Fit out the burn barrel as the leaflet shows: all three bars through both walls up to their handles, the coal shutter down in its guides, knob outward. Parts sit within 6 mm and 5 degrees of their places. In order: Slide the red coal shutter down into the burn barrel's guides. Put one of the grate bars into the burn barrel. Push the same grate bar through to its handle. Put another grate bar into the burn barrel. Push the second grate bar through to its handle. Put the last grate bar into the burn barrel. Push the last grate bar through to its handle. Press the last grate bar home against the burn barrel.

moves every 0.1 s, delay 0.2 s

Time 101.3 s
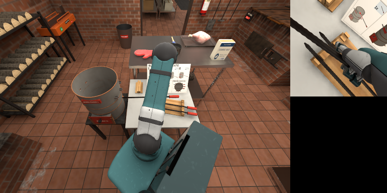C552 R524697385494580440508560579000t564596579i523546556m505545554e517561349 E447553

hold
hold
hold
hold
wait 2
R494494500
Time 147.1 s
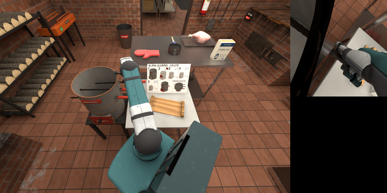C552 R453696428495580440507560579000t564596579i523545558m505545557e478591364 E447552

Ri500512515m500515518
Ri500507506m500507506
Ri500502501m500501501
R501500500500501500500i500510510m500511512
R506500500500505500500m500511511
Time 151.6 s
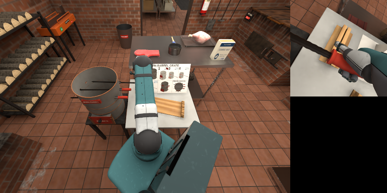C552 R480698429483581444522559578000t565596579i521543580m505546575e493585365 E447552

R489499500m500500498
R496499500m500500498
Rm500500498
Rt499500500i500499498
R499500500
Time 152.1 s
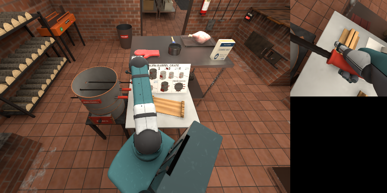C552 R475697429483580442522560577000t565596580i521542579m505545574e490586365 E447552

R495499500m500500498
R489498500
R484499500
R481500500
R479500499
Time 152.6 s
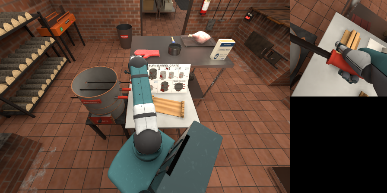C552 R471697429483580443522560577000t564596579i521541579m505544573e488586365 E447552

R478500499m500500499
R475500499
R472500499
R473500500
R476500500
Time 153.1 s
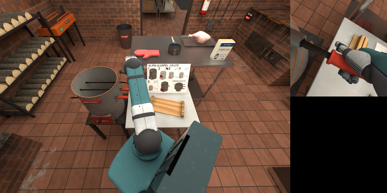C552 R459697429483580442522560577000t564596579i521541579m505543573e482588364 E447553

R480500499
R483499499
R489499499
R495500500500500500500
hold
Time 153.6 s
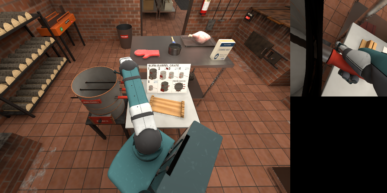C552 R449696428483580442522560577000t564596579i521541579m505543573e477590363 E447553

hold
R500500500500500500500
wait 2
R499500500
hold
Ri501505502m500503505
Ri501509504m500509512
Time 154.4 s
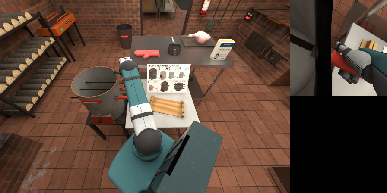C552 R449696429483580443523560577000t564596579i521541578m505543573e477590364 E447553

Ri501516507m500512514
Ri501514505m500510512
Rt500499501i501511502m500509508
R500500500i501514509m499514514
R499496499i501514510m500510510
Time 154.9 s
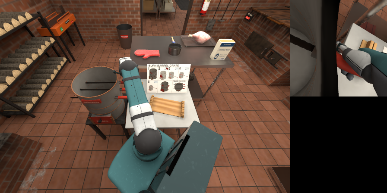C552 R449696429483580443523560577000t564596579i523558587m505557590e477590363 E447552

R499494499499499500500i500512509m500510509
Ri499503505m500505505
R500498500i499498502
hold
hold
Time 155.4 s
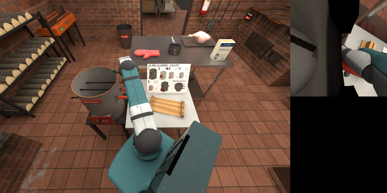C552 R449695428483580442522560577000t564595580i522569599m505570604e477589363 E447552

R512500500i500505503m500507504
R526500500
R539499500
R544497499i501508504m500509504
R543488495
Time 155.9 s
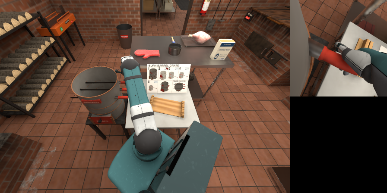C552 R458695429483580442522560577000t564595580i522573601m505576608e482587364 E447552

R540479490
R535472487
R531471486
R524476489
R516484492
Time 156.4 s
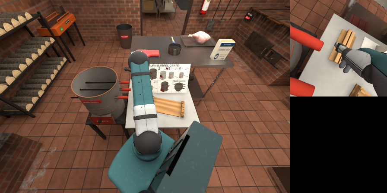C552 R479683423483580442522560577000t564595580i523580605m505584611e492573359 E447552

R507492496
R502497499
R500500500500500500500
R500500500
hold
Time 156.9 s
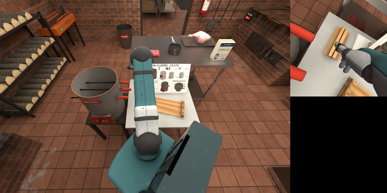C552 R482680422483580442522560577000t564595580i523580605m505584611e494569357 E447553

hold
hold
hold
hold
hold
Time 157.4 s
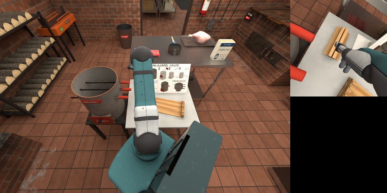C552 R482680422483580442522560577000t564595580i523580605m505584611e494569357 E447552

hold
hold
hold
hold
hold
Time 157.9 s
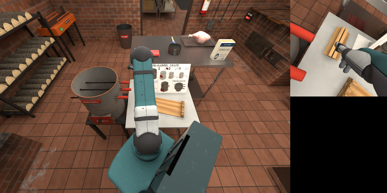C552 R482680422483580442522560577000t564595580i523580605m505584611e494569357 E447553

done
